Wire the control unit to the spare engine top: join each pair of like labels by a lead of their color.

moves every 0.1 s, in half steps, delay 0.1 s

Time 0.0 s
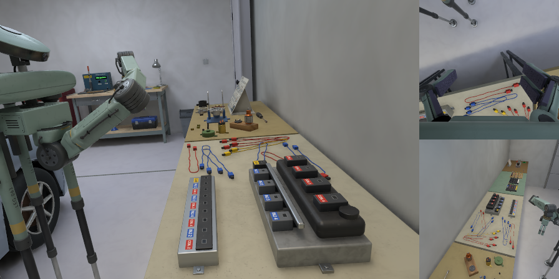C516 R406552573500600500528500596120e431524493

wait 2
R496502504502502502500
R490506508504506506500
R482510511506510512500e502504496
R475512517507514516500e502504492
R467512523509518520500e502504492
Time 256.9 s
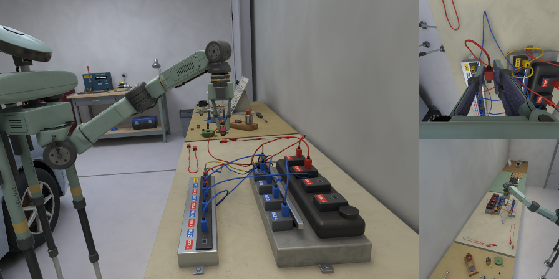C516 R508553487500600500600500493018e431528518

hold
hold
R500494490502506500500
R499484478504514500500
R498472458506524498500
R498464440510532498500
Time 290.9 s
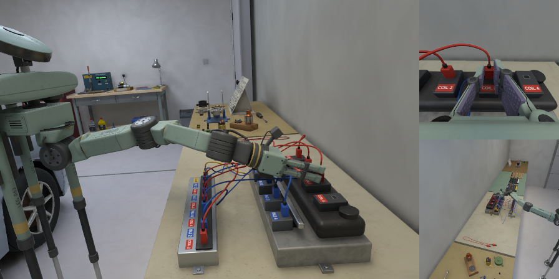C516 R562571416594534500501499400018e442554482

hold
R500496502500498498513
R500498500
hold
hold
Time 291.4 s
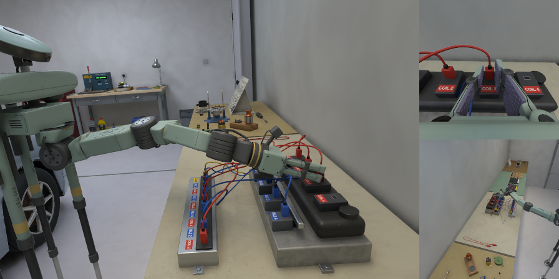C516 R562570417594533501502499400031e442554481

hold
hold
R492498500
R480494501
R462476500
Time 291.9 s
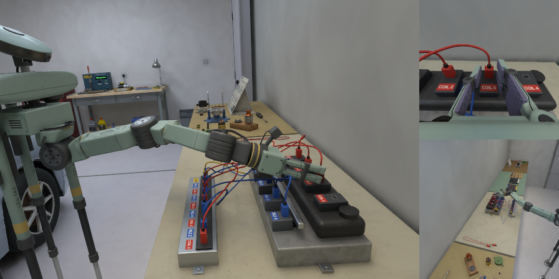C516 R560570417594533501502499400031e442553483

R446454500
R442430498
R452408500
R466398505
R474394511
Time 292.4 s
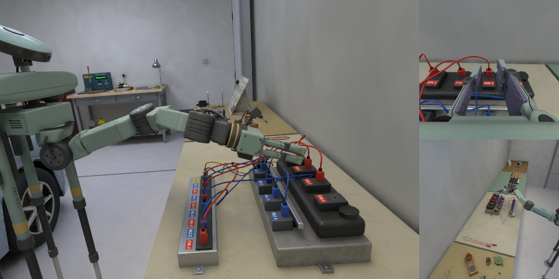C516 R548551417594533501501499400031e440542491

R471404527502500504500
R460420550502500508500e488468548
R451440572499500514500e497492568
R448456586499498520500e499508574
R448474592499498524500e497508572
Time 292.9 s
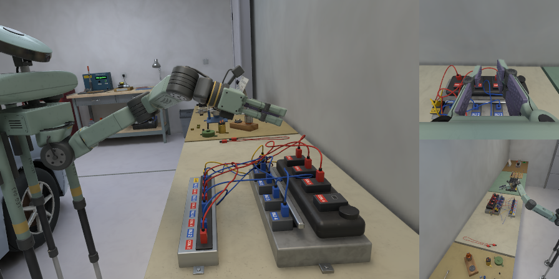C516 R537532431591542501502499400031e437536503

R446486594501498526500e489498572
R446492598501498528500e483492571
R446496598499498528500
R446500598499498530500
R448504598501498530500
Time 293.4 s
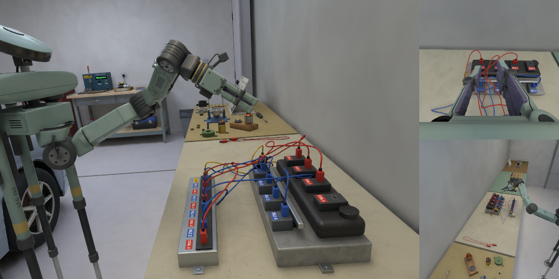C516 R523529455579562501503499400031e433534522

R450508596501498528500
R450512598499498528500
R452516598499496528500
R454520598499496528500e470500555
R456524596499498528500e470502553
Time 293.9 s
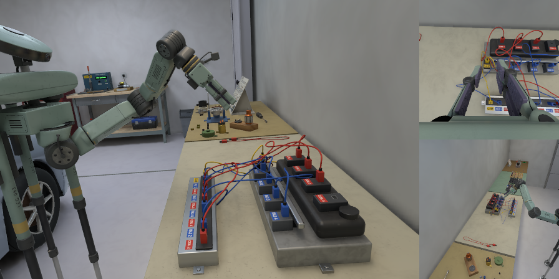C516 R509533483560580502504499400031e426534538

R458528596499498530500
R458534598499498530500
R460538596499498528500
R462540597501498528500e462502546
R462542597501498530500e456494544
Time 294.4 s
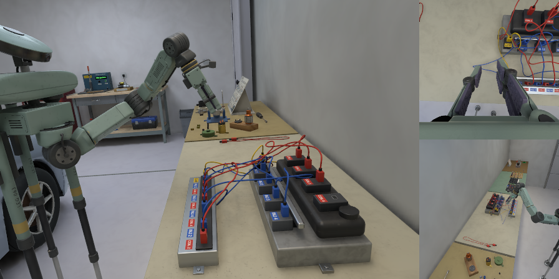C516 R498541508539592502505500400031e417537551

R464542595499498528500e454488540
R464544595499498528500e460498536
R464544595499498528500e465500533
R464542591499498528500e465494527
R466540587499498526500e467490521
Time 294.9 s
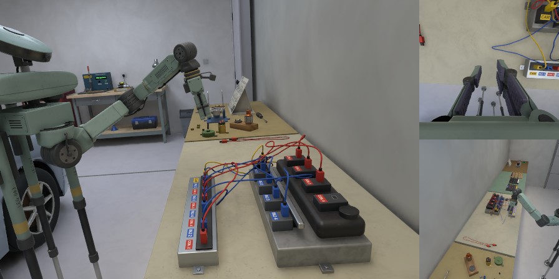C516 R489553532515599501507500400031e407536561

R469536581499498526500e479498513
R475530563499498522500e492502508
R486520539499498516500e496500502
R493510522e498494500
R496502508500500504500
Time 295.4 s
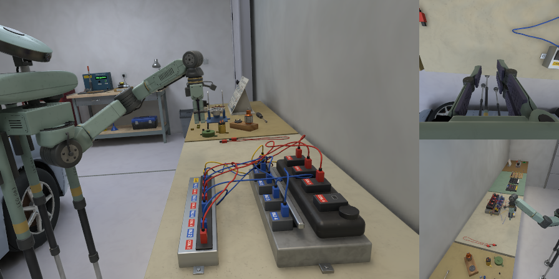C516 R484558544501600500508500400031e404535563

hold
R500500500
hold
B502502500
B507508500
B514516500
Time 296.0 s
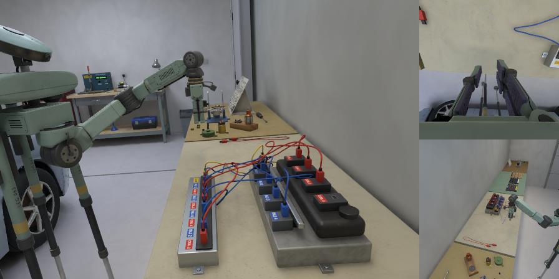C516 R485558545500600500508500400031e405535564

B521524500
B526531500
B530536500
B533539500
B535540500
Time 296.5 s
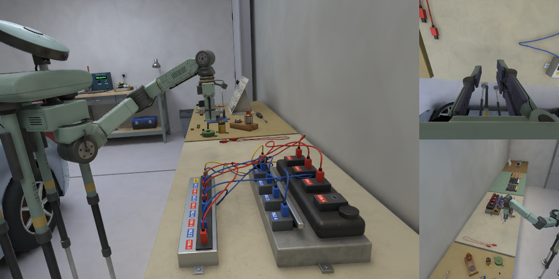C516 R500558555500600500508500400031e423535575

R502502500 B533538500
B530535500
B525529500
B519522500
B512514500
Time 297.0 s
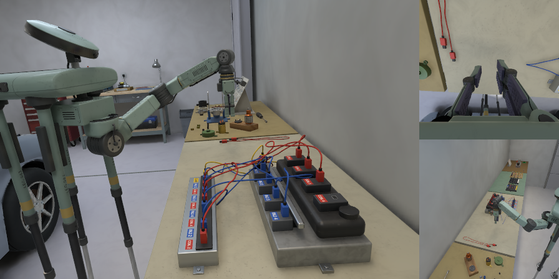C516 R521559569500600500508500400031e441535588

hold
hold
hold
hold
hold
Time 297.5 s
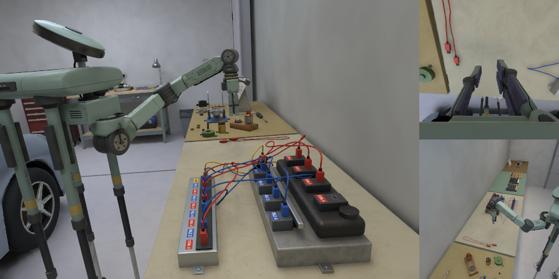C516 R523558570500600500508500400031e443535589

hold
hold
R498508512500500502500
R495520526500500506500
R490540550500500512500e490502508
R487554568499500516500e490504510
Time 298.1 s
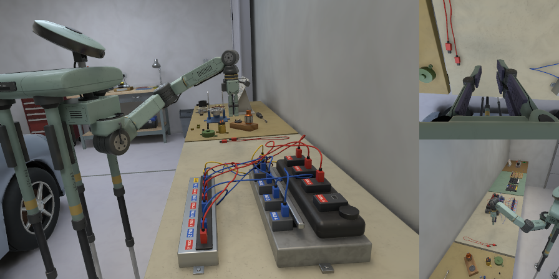C516 R522561574497600500508500400031e442536590

R483564583499498518500
R482570587497500518500e496520512
R480574589497500518500e496520510
R480572585499500516500e506524508
R485568573499500516500e512526502
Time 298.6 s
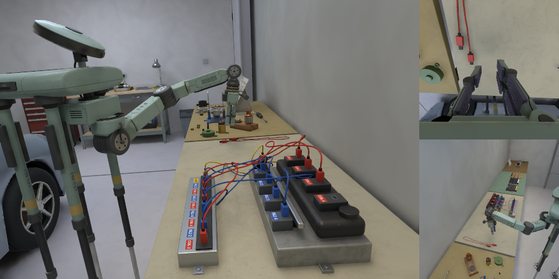C516 R518579595481598498508499400031e442541593

R490564560499500514500e516518497
R493548536502500510500e510510496
R497532516
R500516506
hold
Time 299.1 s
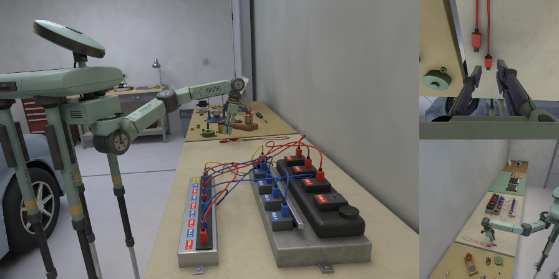C516 R515592606472596498509500400031e444545592

hold
R500498498500500500500
R500502498
R500518498
R498536500500502500500
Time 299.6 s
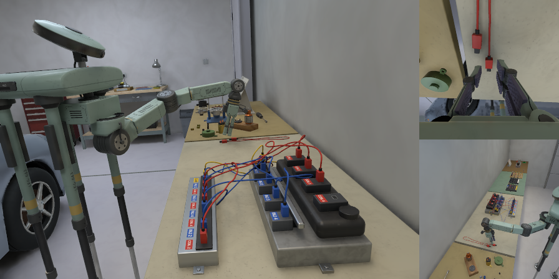C516 R515594606473596498508500400031e444545593

R498544500
R500538500
R500528500
R500516500
hold
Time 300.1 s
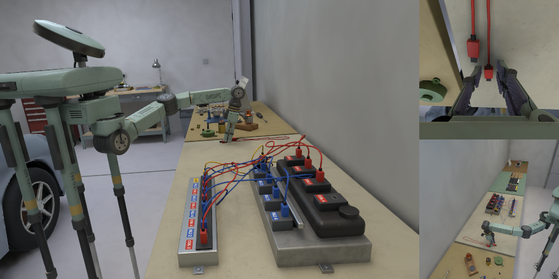C516 R515601606472596498508500400031e443549595

R500502500
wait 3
R498500500
hold
R498500500
hold
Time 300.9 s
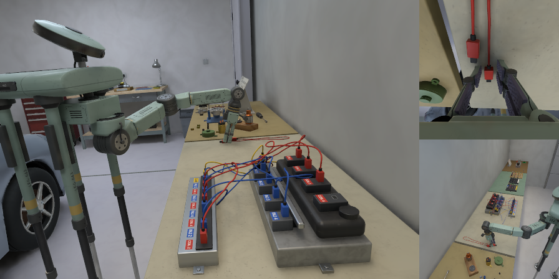C516 R515602606473596498508500400031e442549595

hold
hold
R500500498500500500469
hold
R500500500
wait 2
